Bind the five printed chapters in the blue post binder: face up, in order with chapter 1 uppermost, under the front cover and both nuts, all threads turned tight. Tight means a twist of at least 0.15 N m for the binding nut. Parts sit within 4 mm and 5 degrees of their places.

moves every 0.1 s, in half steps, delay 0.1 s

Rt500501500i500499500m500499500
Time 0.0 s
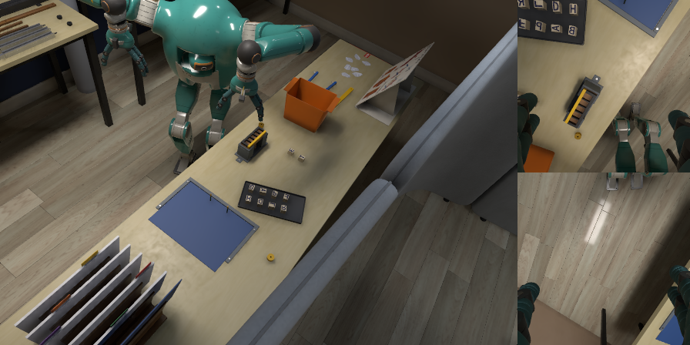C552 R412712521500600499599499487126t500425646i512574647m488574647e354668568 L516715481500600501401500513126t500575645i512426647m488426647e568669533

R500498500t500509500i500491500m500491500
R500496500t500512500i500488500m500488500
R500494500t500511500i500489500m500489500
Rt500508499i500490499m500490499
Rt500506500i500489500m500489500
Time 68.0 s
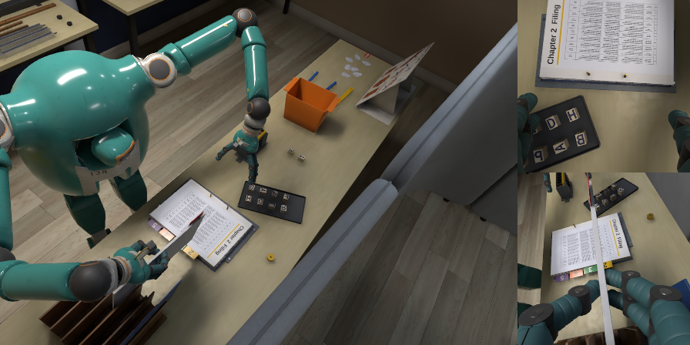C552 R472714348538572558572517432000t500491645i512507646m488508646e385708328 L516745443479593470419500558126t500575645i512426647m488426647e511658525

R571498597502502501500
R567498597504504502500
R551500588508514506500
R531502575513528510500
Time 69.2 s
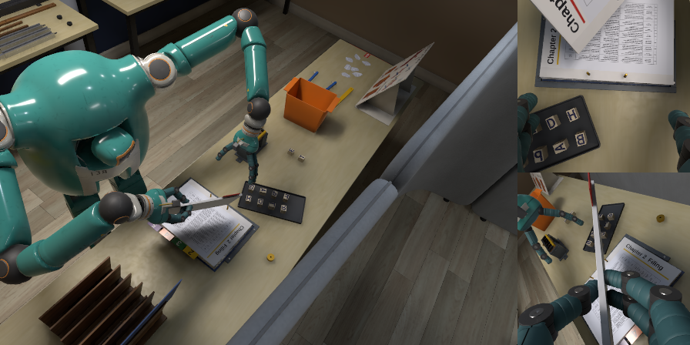C552 R480718386560563550519549415000t500490645i512506645m488507646e387724336 L516745443479593470419500558126t500575645i512426647m488426647e511658525

R455540528538532503500e430584546
R459542524539530500500e423588560
R463544519544526495500
R468546514544524493500i500480489m500477487
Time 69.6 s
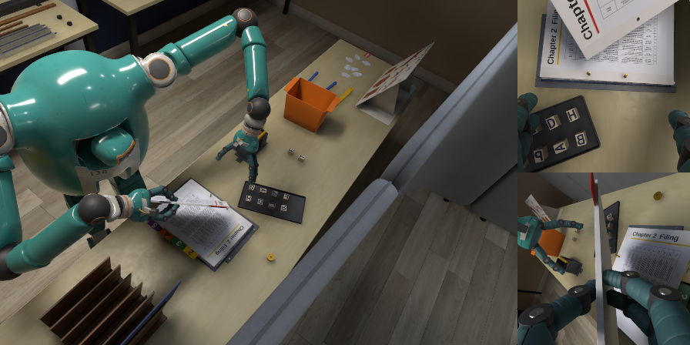C552 R470726392570551550498571430000t500490645i512506645m488507646e371741345 L516745443479593470419500558126t500575645i512426647m488426647e511658525

R471548511543524491500
R476550511542522488500
R483550510543522486500
R490550509541524485500
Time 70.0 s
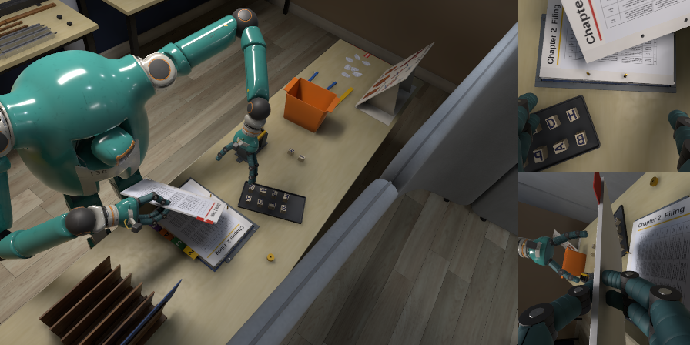C552 R465735394582529549494590457000t500489646i512505644m488507645e351756364 L516745443479593470419500558126t500575645i512426647m488426647e511658525

R505550509539526485500t500532479i500482491m500478489
R520554509538528484500
R547560507533532479500
R565562506527534479500
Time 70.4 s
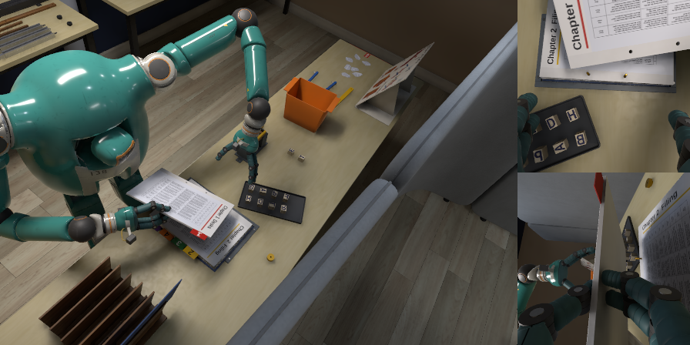C552 R466746395593506537499599487000t500489646i512505644m488507645e340763387 L516745443479593470419500558126t500575645i512426647m488426647e511658525

R554554502516526483500
R531544498508516491500
R512524497504506495500
hold
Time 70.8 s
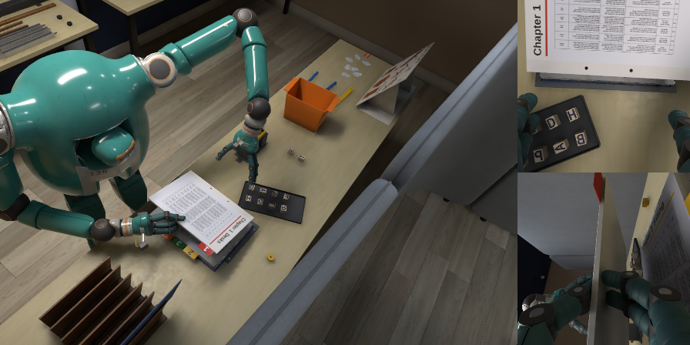C552 R477758395598491519509600500000t500489646i512505644m488507645e346765400 L516745443479593470419500558126t500575645i512426647m488426647e511658525

R500496500501500498500
hold
Rt500533478
R502498501
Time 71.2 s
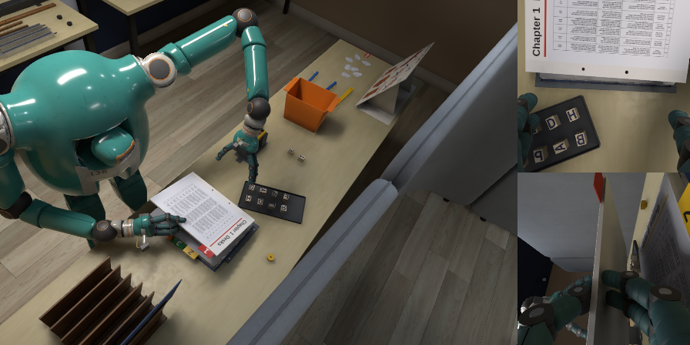C552 R477759394598490518510600500000t500489646i512505644m488507645e346766401 L516745443479593470419500558126t500575645i512426647m488426647e511658525

R502498501501500498500
R499504502499498497500
R497514501499494493500e505500502
R497516501500494491500i500483492e507500503
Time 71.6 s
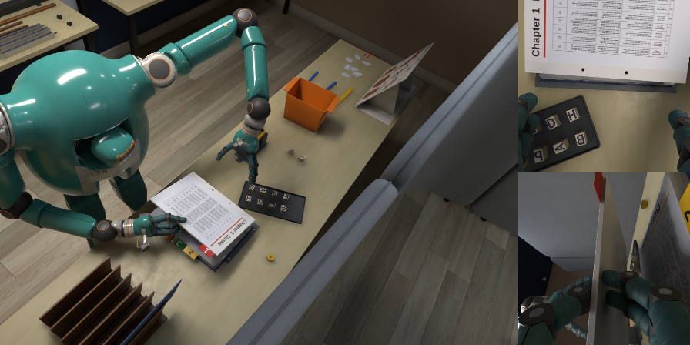C552 R477759394598490518510599499000t500489646i512505644m488507645e347766402 L516745443479593470419500558126t500575645i512426647m488426647e511658525

R500512500e508502508
Re505502509
R500502500
R500498500
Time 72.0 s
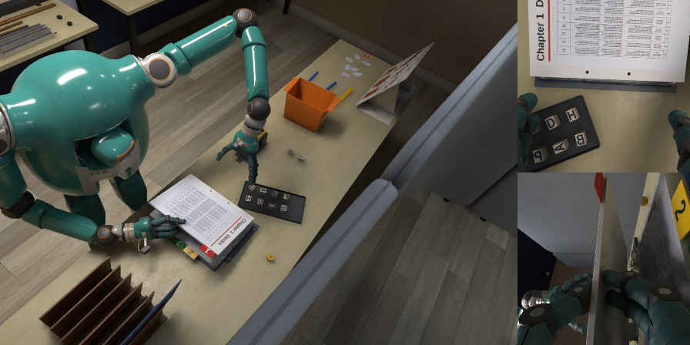C552 R477762395597487521513599499000t500489646i512505644m488507645e348766402 L516745443479593470419500558126t500575645i512426647m488426647e511659525

hold
hold
R499502502
R500504500498500499500
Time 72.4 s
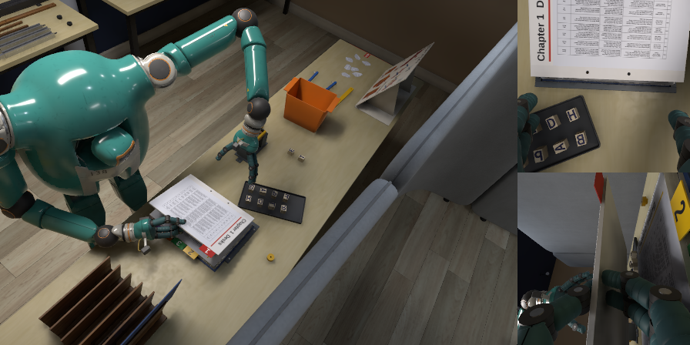C552 R477762394597487521513599499000t500489646i512505644m488507645e348766402 L516745443479593470419500558126t500575645i512426647m488426647e511658525

R500506500
R500506500
R500506500
R500506500500500500500t500534477i500484493
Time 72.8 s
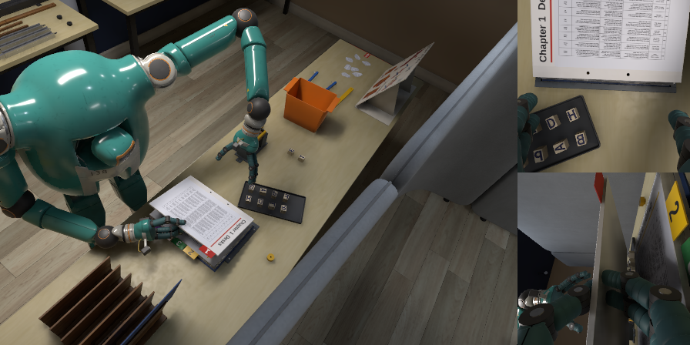C552 R477764395597488521513599497000t500489646i512505645m488507645e348766403 L516745443479593470419500558126t500575645i512426647m488426647e511658525

R500504500
R500502500497500501500
hold
hold
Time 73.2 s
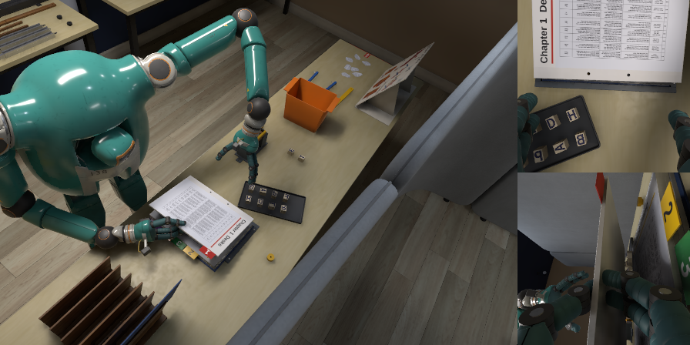C552 R477765395597489521512599496000t500490646i512505645m488507645e348766403 L516745443479593470419500558126t500575645i512426647m488426647e511658525

R499494502503500499500
R500488500505500498500
R500484500503500497500
R500482500
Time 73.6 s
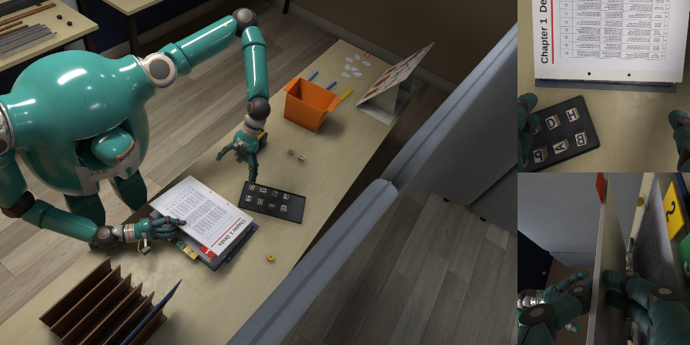C552 R477764395597488521512599497000t500490646i512505645m488507645e348766403 L516745443479593470419500558126t500575645i512426647m488426647e511658525

hold
R500496500
hold
hold
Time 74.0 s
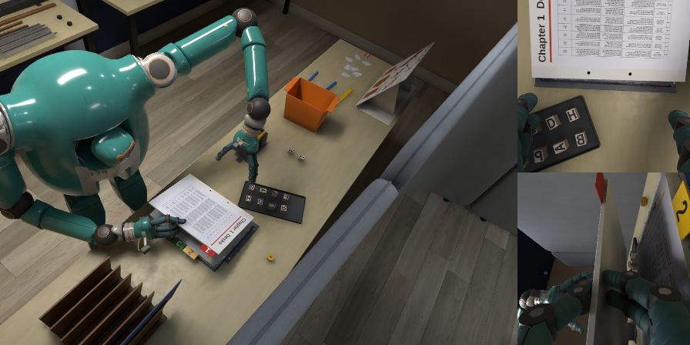C552 R477762395597488521513599497000t500490646i512505645m488507645e347766402 L516745443479593470419500558126t500575645i512426647m488426647e511658525

R501496498501502498500
R501494498502504496500
R501498498
R500504500
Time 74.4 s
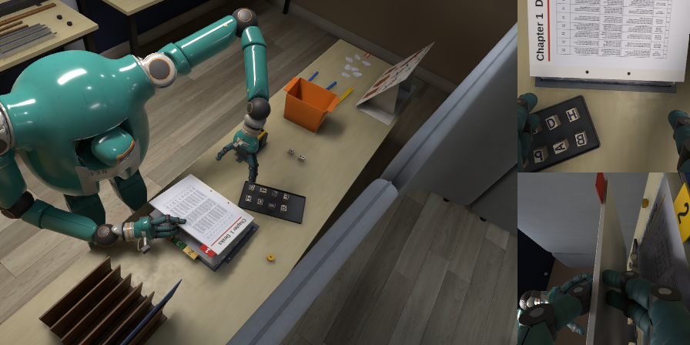C552 R477761394597487520514599497000t500490646i512505645m488507645e347766403 L516745443479593470419500558126t500575645i512426647m488426647e511658525

hold
Rt500534476
hold
hold
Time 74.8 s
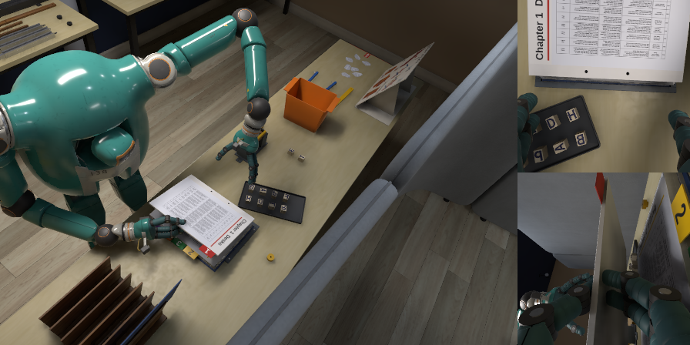C552 R477762394597487519514599497000t500490646i512505645m488507645e348766404 L516745443479593470419500558126t500575645i512426647m488426647e511658525

R499504502500500500500
R499510502499500502500
R500512500
R500508500500500500500
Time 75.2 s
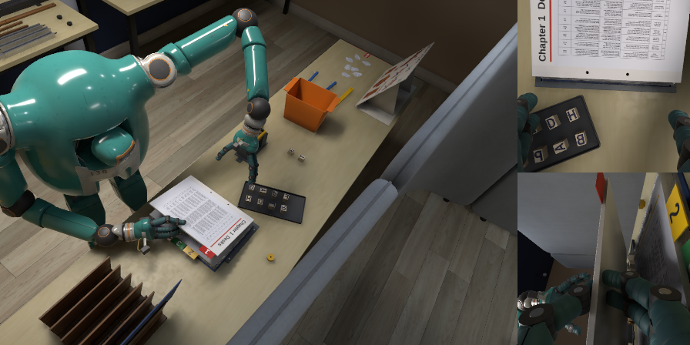C552 R477764394597488519513599496000t500490646i512505645m488507645e347766403 L516745443479593470419500558126t500575645i512426647m488426647e511658525

R500504500499500502500
R499502502497500501500
hold
Rt500535475i500484493m500479490
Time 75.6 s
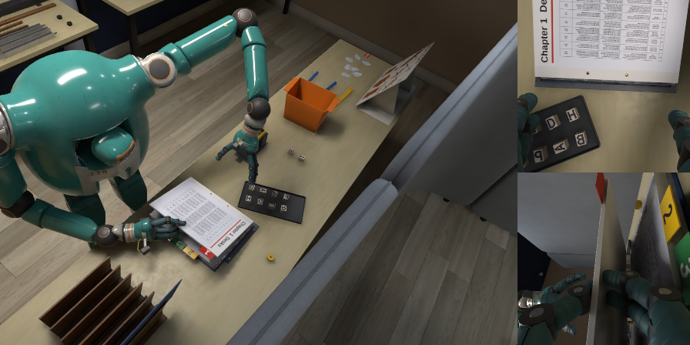C552 R477765394598490519511599494000t500490646i512505645m488507645e347766403 L516745443479593470419500558126t500575645i512426647m488426647e511658525

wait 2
R502500501500500511500t500519490i500492497m500489496
R500496500498502519500t500499500i500499500m500499500e483494438
R500492500500502520500t500499500i500501500m500501500
R502498501501502522500t500498500i500503500m500502500
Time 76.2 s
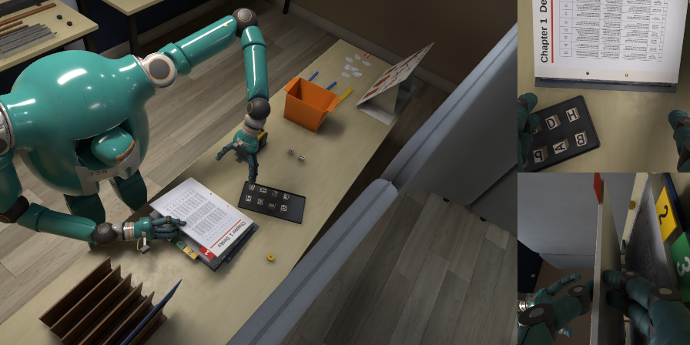C552 R477765395598497519504600494001t500489646i512506645m488508646e345765396 L516745443479593470419500558126t500575645i512426647m488426647e511658525

R504510502500504530500t500497499i500504500m500504500
R504518500500504535500i500504500
R503520497499504537500m500503500
R503518497497504536500m500501499e546500559
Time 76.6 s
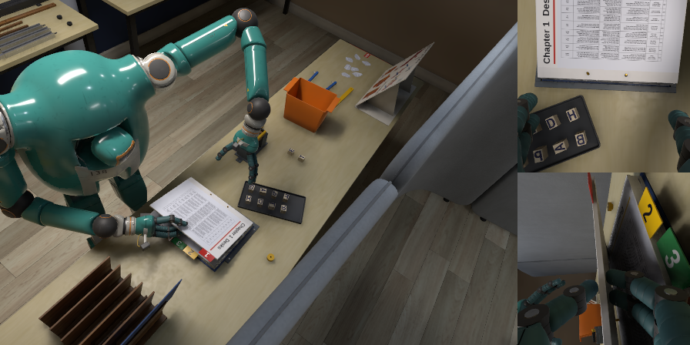C552 R478767395597517517484598494009t500485645i512511646m488513646e348766404 L516745443479593470419500558126t500575645i512426647m488426647e511658525

R503518497497506536500t500499500i500501499m500500499e549498548
R489514500499504528500t500498500i500504500m500503499e525496528
R468508499500502515500t500498500i500505500m500504500e490498513
R450506500499500508500i500504501m500506501
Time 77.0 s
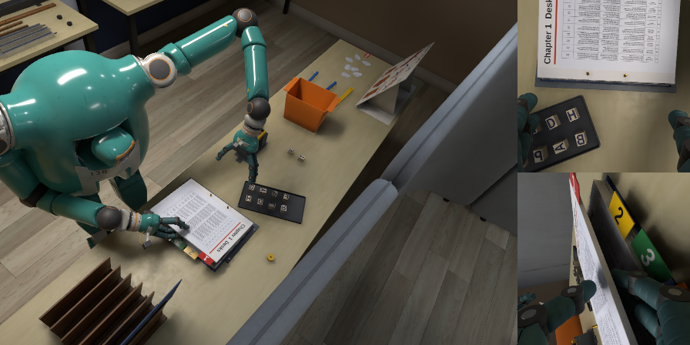C552 R478771394591540514461592493012t500484645i512513645m488513645e357766414 L516745443479593470419500558126t500575645i512426647m488426647e511658525

R441506500499500508500m500507502
R443506501m500509502
R451502503498498504500m500505501
R465492504498498504500
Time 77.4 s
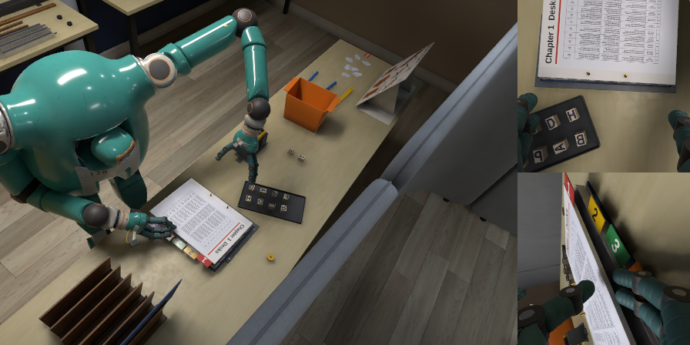C552 R466772394588545513455589493019t500482645i512517646m488519646e348765416 L516745443479593470419500558126t500575645i512426647m488426647e511658525

R482474505
R506456511496494500500t500501499m500499499
R531438518486484498500t500505499i500497500m500495499
R553418519478474495500t500500501i500499501m500495500e574510441
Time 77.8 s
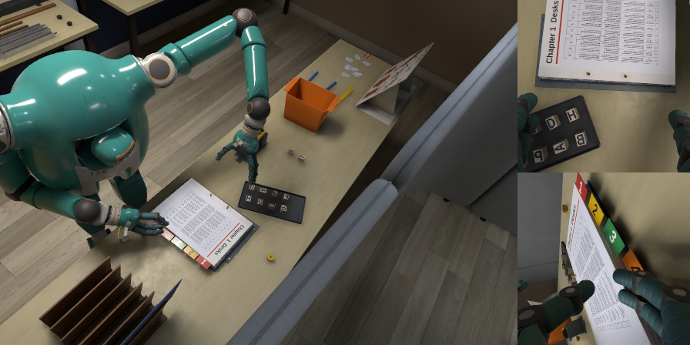C552 R462767396587547514454588490020t500483645i512517646m488522647e346765417 L516745443479593470419500558126t500575645i512426647m488426647e511658525

R564402513472468494500t500502499i500498499m500497499e600506415
R567392497470466494500t500497500i500501500m500498500e618494399
R562390477470466494500t500498500e624478386
R551390453471468492500t500498501e615460378
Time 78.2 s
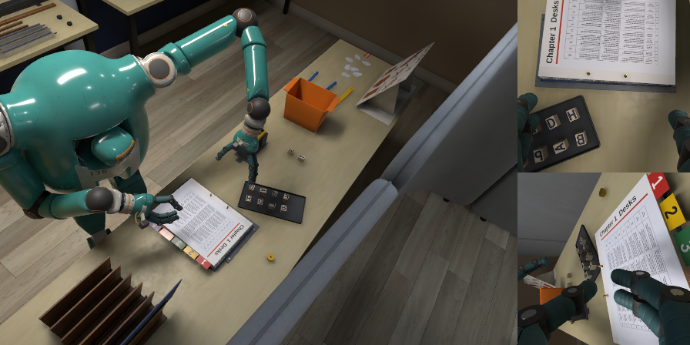C552 R474747399585547524463585463015t500484645i512515646m488517646e367765400 L516745443479593470419500558126t500575645i512426647m488426647e511658525

R541396431473468492500
R530400417475468493500
R521402411473470492500
R513406405473470492500
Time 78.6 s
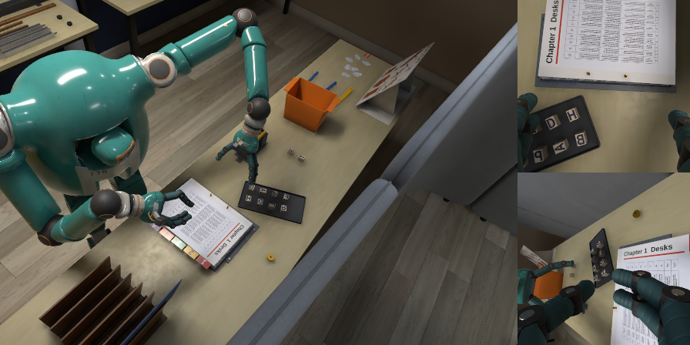C552 R483724386580549534479576439017t500482645i512516646m488517646e389754374 L516745443479593470419500558126t500575645i512426647m488426647e511658525

R507408403475470493500
R501416398475470493500
R494426393471468492500
R485440384470466494500e494406419
